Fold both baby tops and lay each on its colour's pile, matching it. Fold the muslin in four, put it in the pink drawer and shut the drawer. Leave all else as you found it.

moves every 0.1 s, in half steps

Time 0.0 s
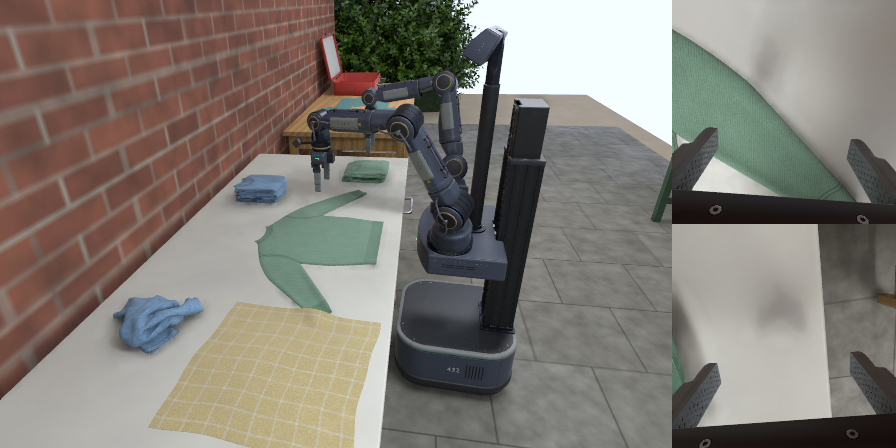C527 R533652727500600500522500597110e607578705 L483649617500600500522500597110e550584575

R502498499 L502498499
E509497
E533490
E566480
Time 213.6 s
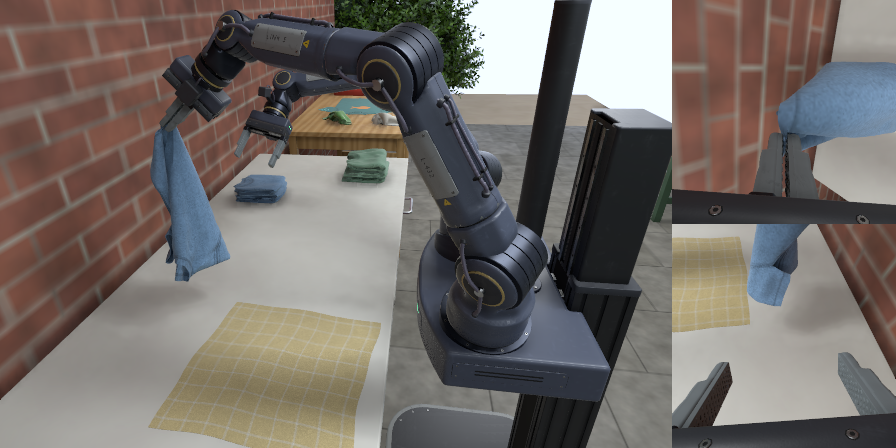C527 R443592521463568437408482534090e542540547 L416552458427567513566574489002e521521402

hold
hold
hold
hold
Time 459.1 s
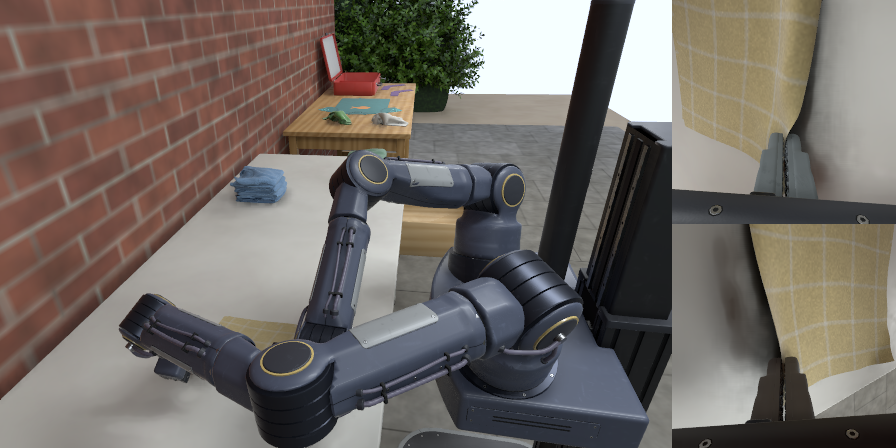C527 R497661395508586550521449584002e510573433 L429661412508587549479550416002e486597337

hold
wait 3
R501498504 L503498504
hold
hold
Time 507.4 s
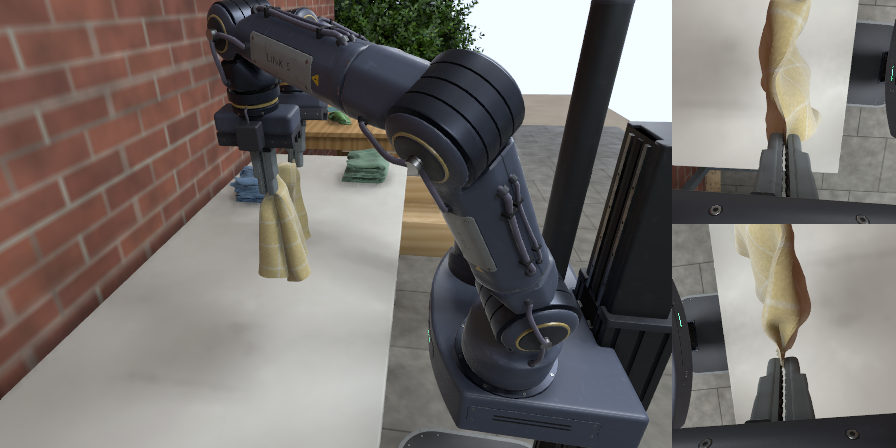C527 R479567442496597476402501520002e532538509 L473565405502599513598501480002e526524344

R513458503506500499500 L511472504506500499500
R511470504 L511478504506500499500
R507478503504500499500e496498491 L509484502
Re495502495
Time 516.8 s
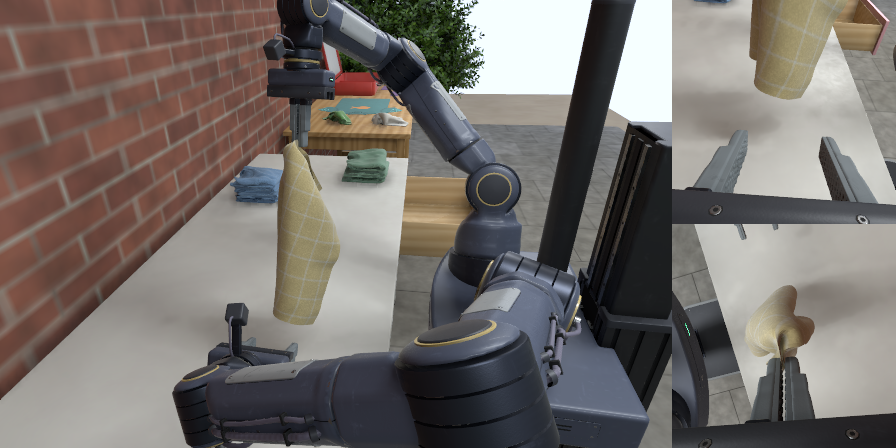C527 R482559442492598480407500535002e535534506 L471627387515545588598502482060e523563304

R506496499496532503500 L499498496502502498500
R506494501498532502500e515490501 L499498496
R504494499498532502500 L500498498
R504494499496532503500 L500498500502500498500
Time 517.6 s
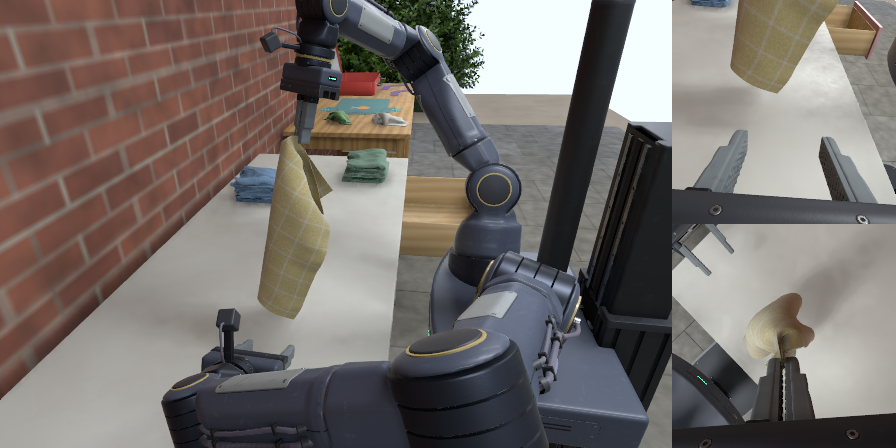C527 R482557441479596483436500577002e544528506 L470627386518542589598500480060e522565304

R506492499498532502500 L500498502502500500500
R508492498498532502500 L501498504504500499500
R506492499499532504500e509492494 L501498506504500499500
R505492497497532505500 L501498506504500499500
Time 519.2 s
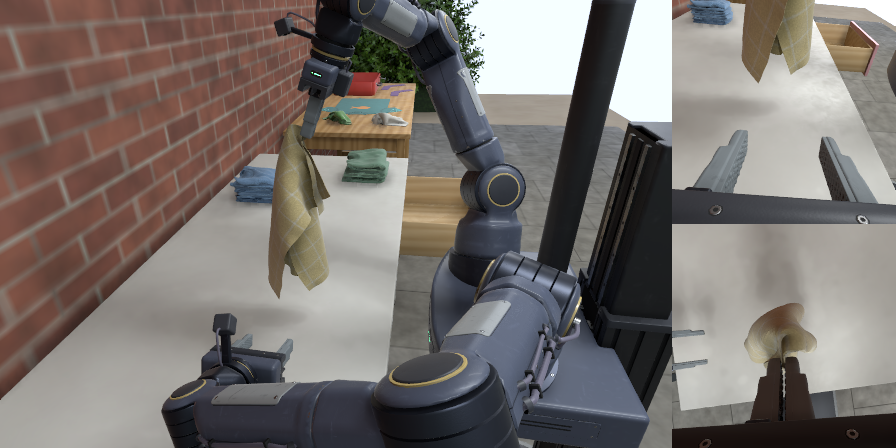C527 R485553437468594508526500597002e549520494 L469628390519534592598500480060e519570304

R505496497500532502500 L502504510
R507496496500532502500 L502502512502500502500
R507496496500532500500 L502502512502500502500
R507498496500530500500 L502504512502500500500
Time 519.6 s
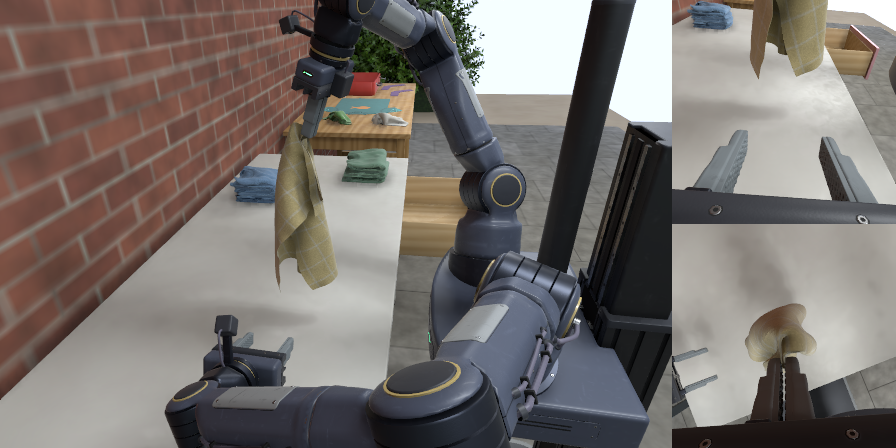C527 R486552436470594515546500589002e546520489 L469628392519532593598501480060e518573304

R505498497500526502500 L502504510502500500500
R504498499500518502500 L502502508
R504498501500512500500 L501500506
R504500501500508500500
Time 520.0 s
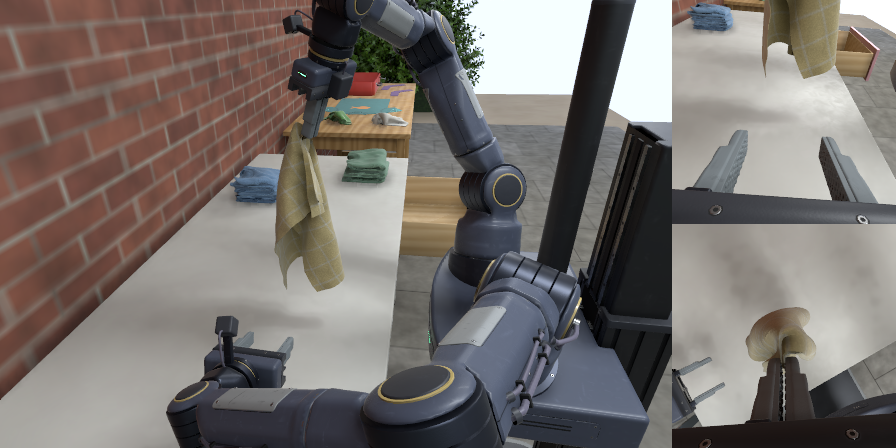C527 R487552436472594520558500581002e545520486 L468629393519531593598501480060e517574304

hold
hold
hold
R503498504
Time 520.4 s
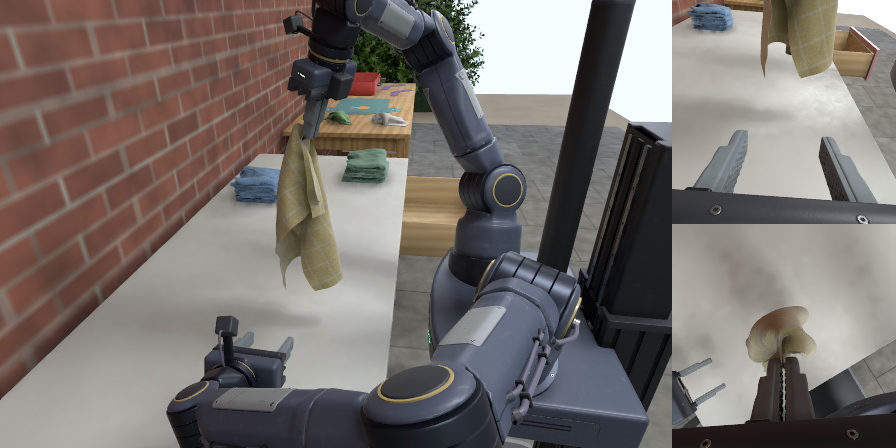C527 R487552436472594520559500580002e545520486 L468629394519531593598500480060e517574304

hold
R503498505
hold
R503498504
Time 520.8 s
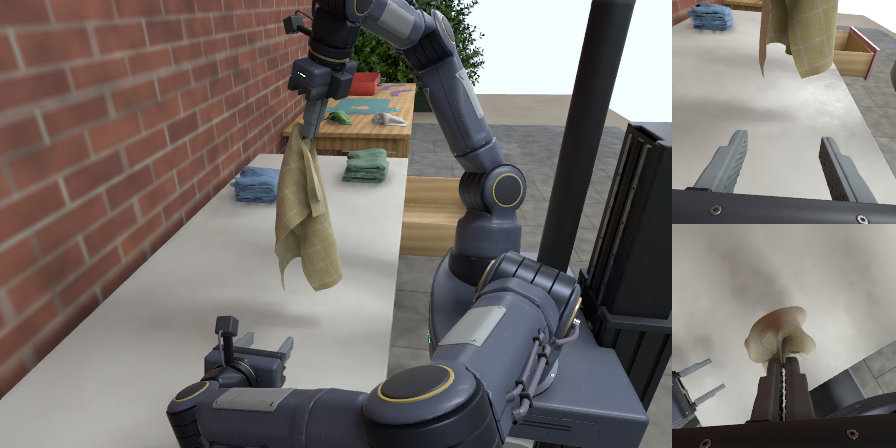C527 R487552436472594520559500580002e545520486 L468629394519531593598500480060e517574304

hold
hold
hold
hold
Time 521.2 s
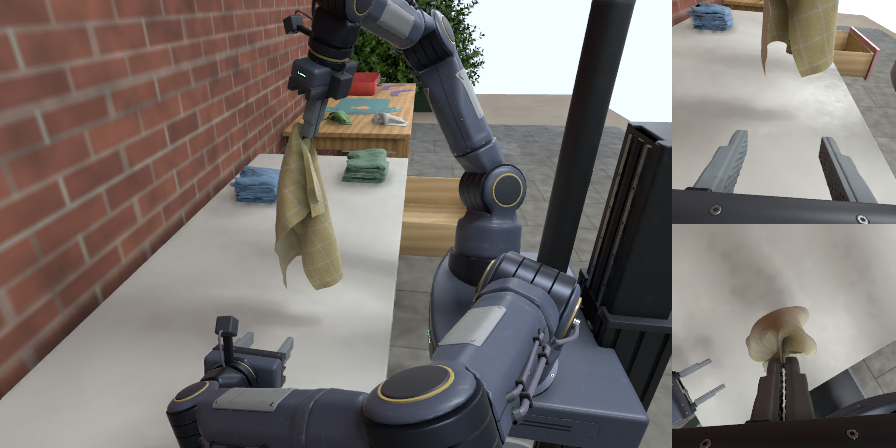C527 R487552436472594520559500580002e545520486 L468629394519531593598500480060e517574304

hold
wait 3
L502498512502500500494
L501498524
L497498535
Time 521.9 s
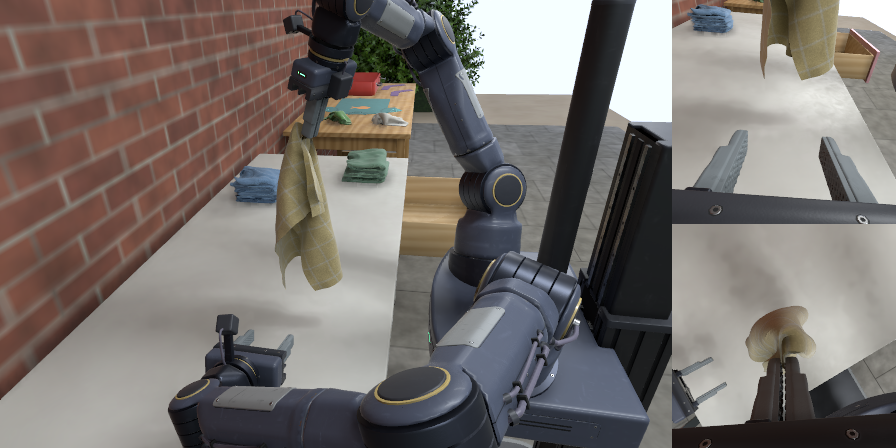C527 R487552436472594520559500580002e545520486 L468629395519531593598500480060e516575305

L496496542
L497496547
L497496546500498500494
L497496546
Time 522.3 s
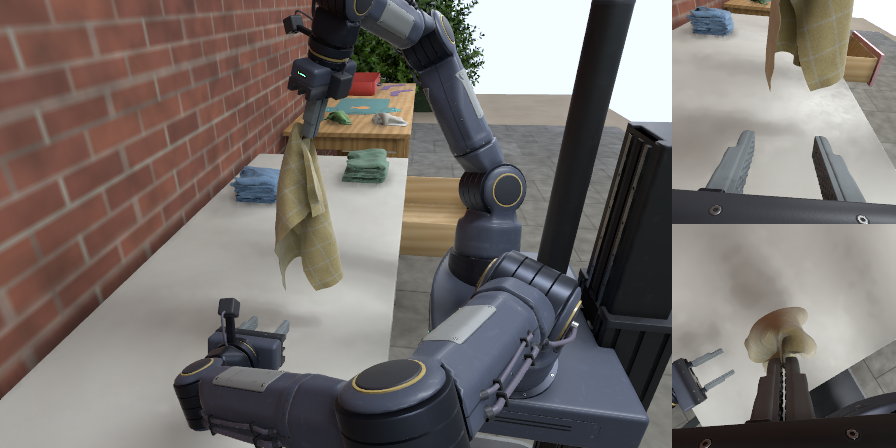C527 R487552436472594520559500580002e545520486 L467629405519530593598500480048e511576308

L497496547502500500500
L497498546
L497498546
L496496542
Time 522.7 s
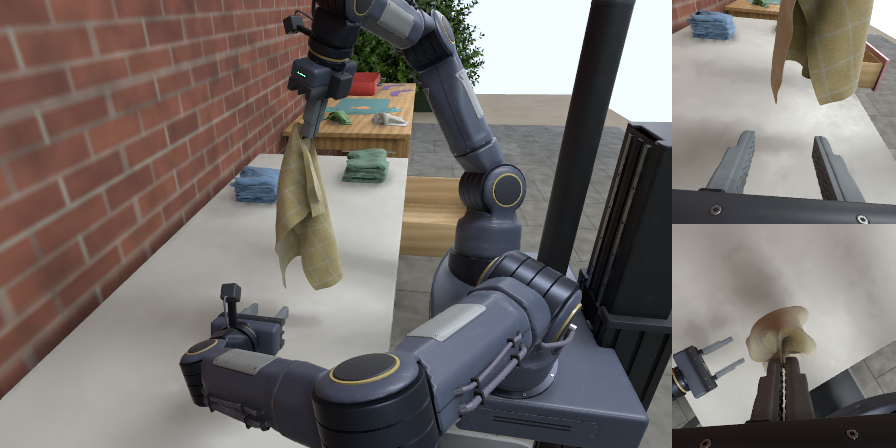C527 R487552436472594520559500580002e545520486 L466629414519529594598500480048e506577312

L497496537500500500497
L499498527
L500498518
hold
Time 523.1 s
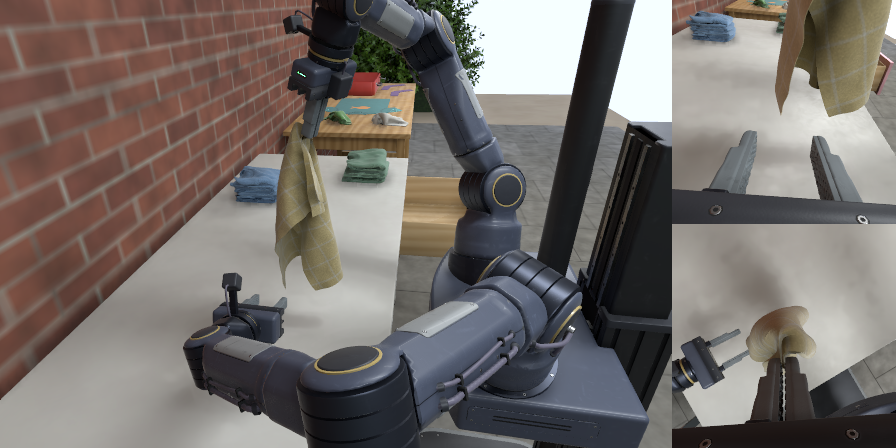C527 R487552436472594520559500580002e545520486 L465628420519529594598500480045e503578315

hold
hold
hold
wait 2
L504502511502500500500
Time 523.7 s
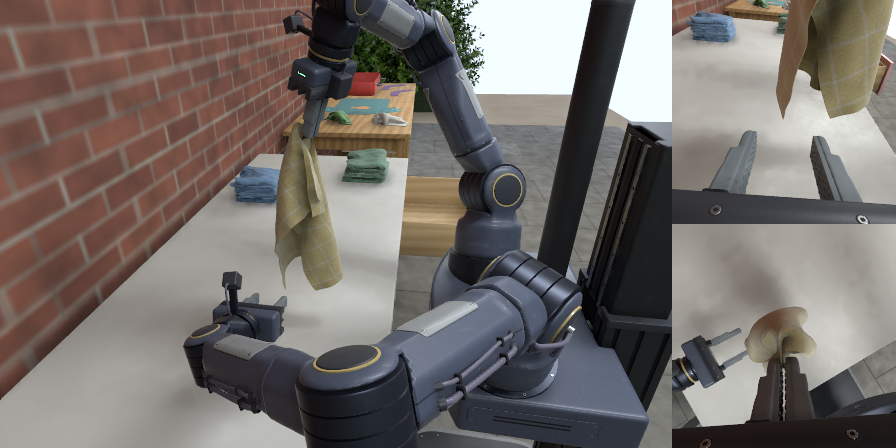C527 R487552436472594520559500580002e545520486 L465628421519529594598500480045e503578315

L506504521504500499500
L508506531504500499500
L510508537504500499500
L512508540506500499500
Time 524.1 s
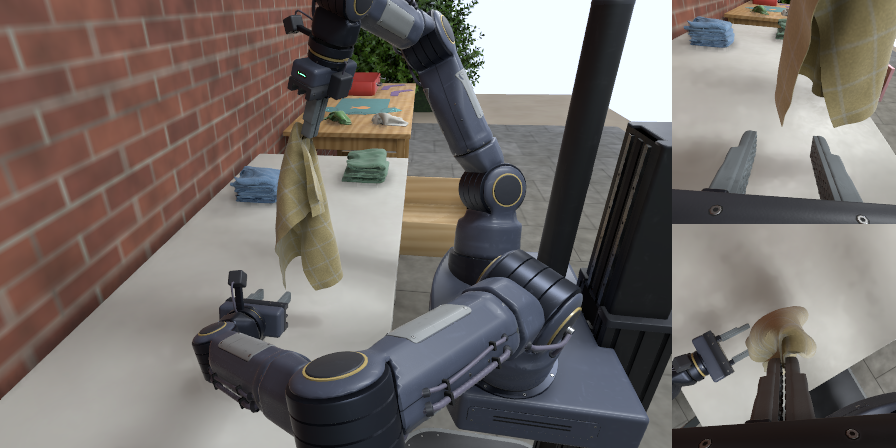C527 R487552436472594520559500580002e545520486 L466630428520526595598500480045e501582317

L510508541506498499500
L510506541504498499500
L510506541504500499500
L510506541
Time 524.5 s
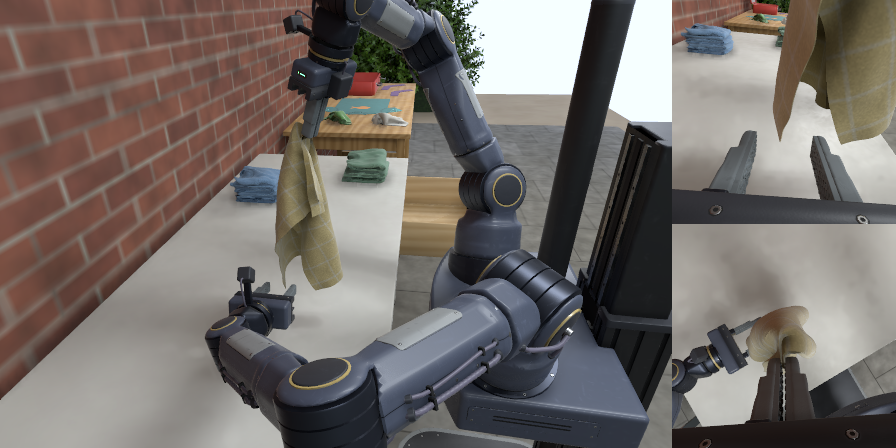C527 R487552436472594520559500580002e545520486 L468632436519522596598499480045e497587320

L510508541502500500500
L510508541
L510506539
L510504537502500502500
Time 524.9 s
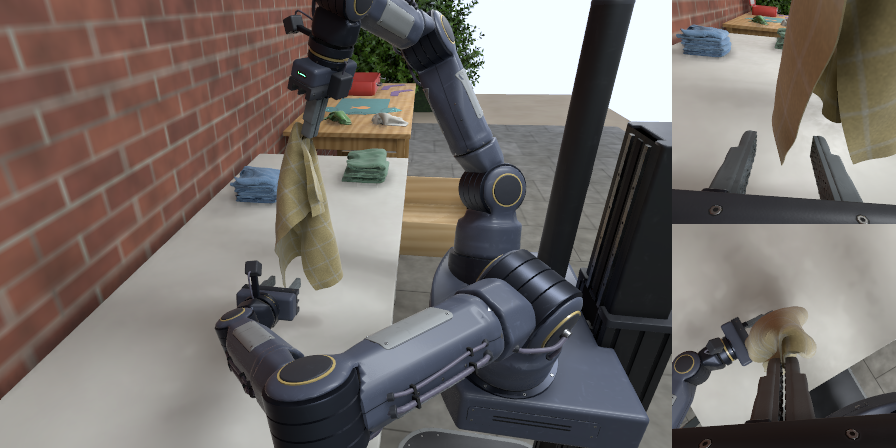C527 R487552436472594520559500580002e545520486 L469633443520521596598499480045e493590324

L508504531
L505502524
L506500517
L504500509
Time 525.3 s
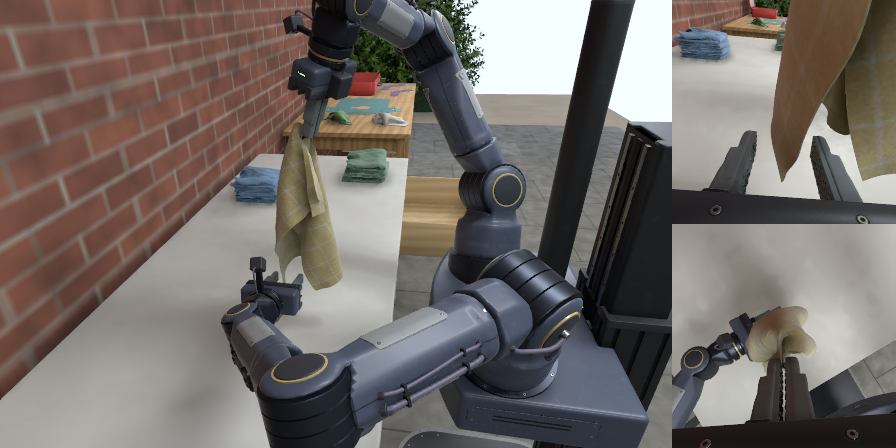C527 R487552436472594520559500580002e545520486 L470634449519521596598500480045e491593327

hold
hold
hold
L502498500500500500494
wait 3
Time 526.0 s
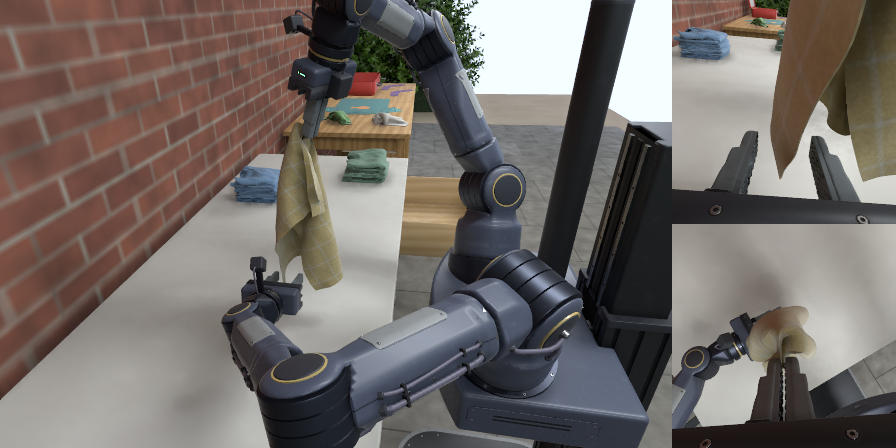C527 R487552436472594520559500580002e545520486 L470634449519520596598500480039e491593328

L502498502500500500494
hold
L502500502500500500494
hold
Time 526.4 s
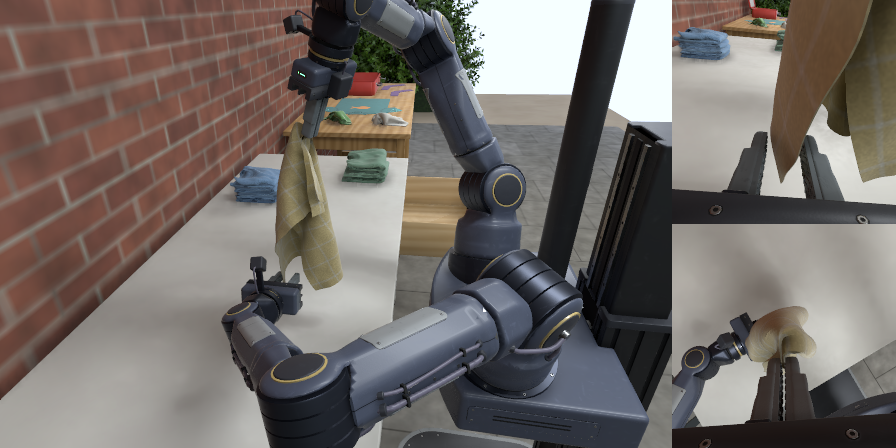C527 R487552436472594520559500580002e545520486 L470634449519520596598500480027e491593328

L502498500500500500494
hold
L502498502500500500494
hold
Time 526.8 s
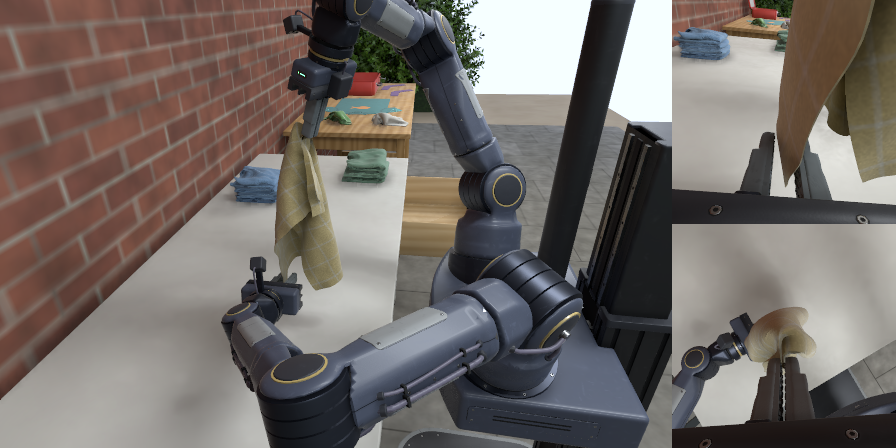C527 R487552436472594520559500580002e545520486 L470634449519520596598500480015e491593328

L502500502500500500494
hold
L502498500500500500497
hold
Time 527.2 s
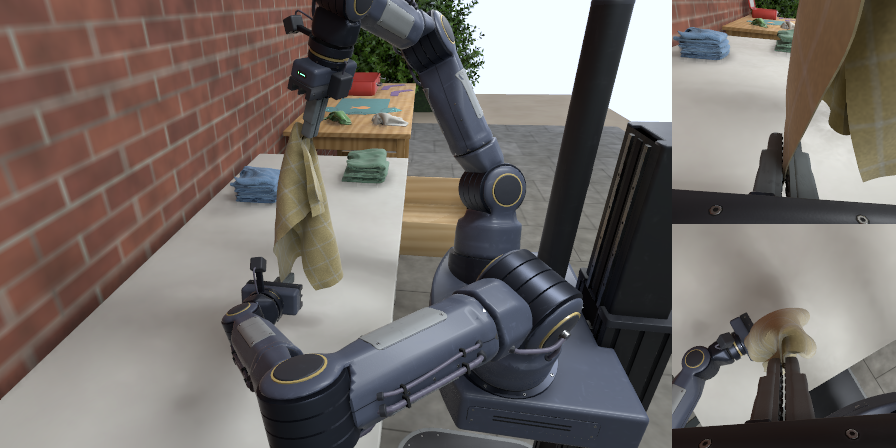C527 R487552436472594520559500580002e545520486 L470634449520520596598500480002e491593328

L502498502500500500497
hold
hold
L500498500500500500504
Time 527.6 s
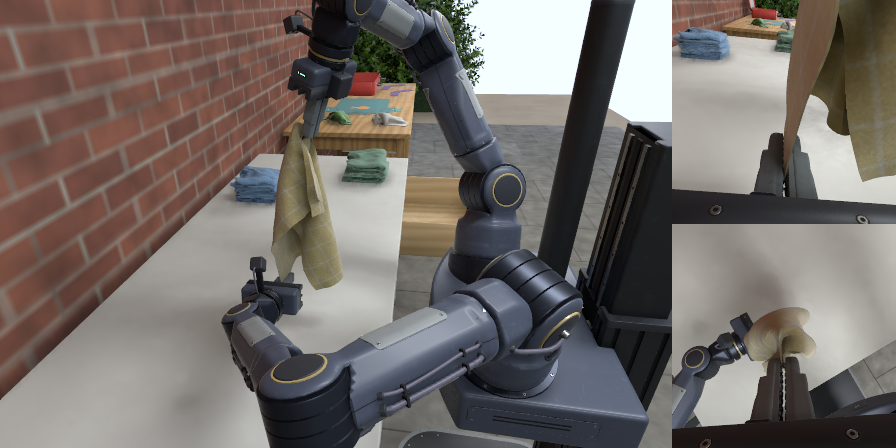C527 R487552436472594520559500580002e545520486 L470634449520520596598500480002e491593328

hold
hold
hold
hold
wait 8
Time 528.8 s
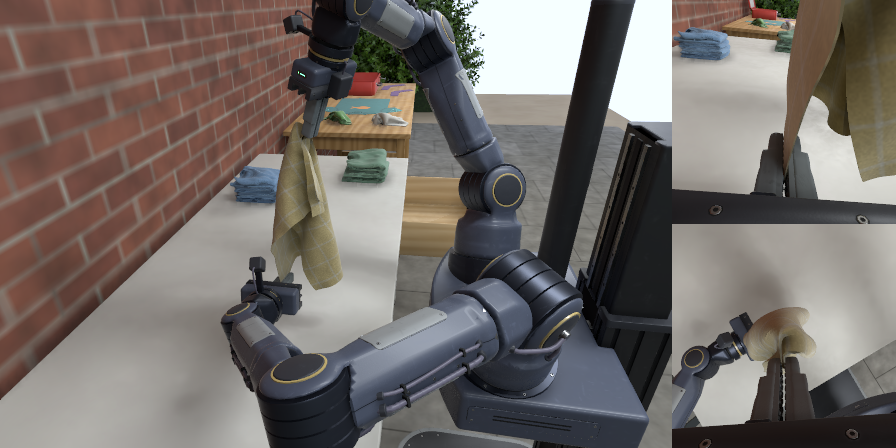C527 R487552436472594520559500580002e545520486 L470634449520520596598499480002e491593328

R503502505500492500500 L502494489496500503500
R504506509500484500500 L499488476495500503500
R503508516500478500500 L494480460490500502500
R504510520500472500500 L494476452490500502500
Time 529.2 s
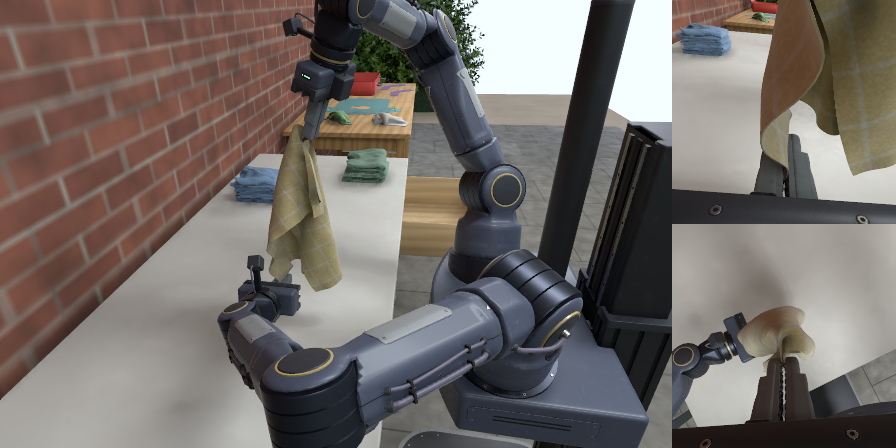C527 R487553438470594517551500586002e547519489 L469632444519524595598500480002e493588325

R504512522500468500500e518502537 L494472452488500502500
R502514522500468500500 L494468452488500502500
R502514522500468500500 L493468455488500502500
R502514522500470500500 L496468458489502504500
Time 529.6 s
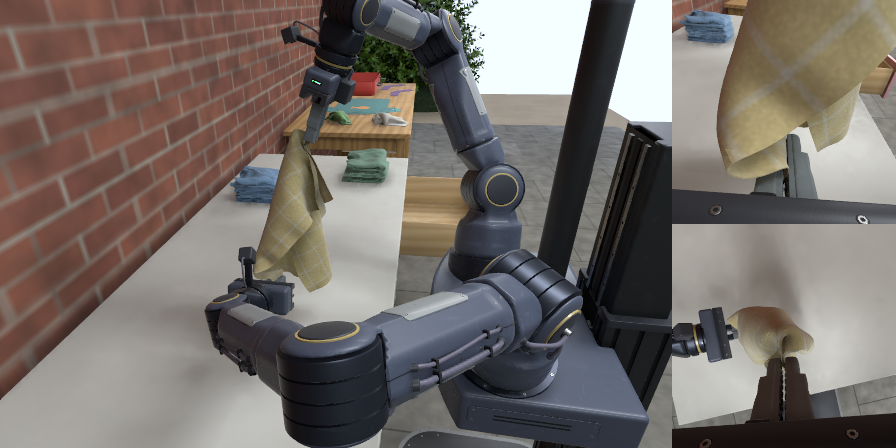C527 R487556442467594511532500595002e552520497 L468627435518532593598500481002e499575321

R503514524500470500500 L496464458487502505500
R503516524500470500500 L496462458486500503500
R501516526498468502500 L495460456486500503500
R502516528498468502500 L498460458486500503500
